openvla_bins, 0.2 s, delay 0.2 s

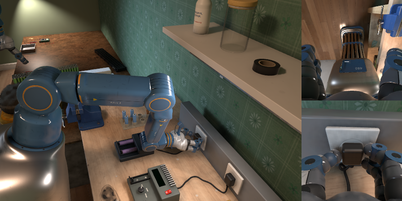R 194 171 1055, 93 2 38, 31 52 -79, 35, tips 0 -28 114, 16 29 117, -15 29 117. L -610 -161 989, -1 84 54, 94 -18 30, 115, tips 0 72 116, 15 -71 117, -15 -71 117. Camera 787, 1 -84 -54

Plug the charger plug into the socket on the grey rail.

110 116 113 128 128 128 132 128 124 128 128 131 128 128 131 128 128 128 128 128 128 128 255 128 128 128 128 128 128 128 128 128
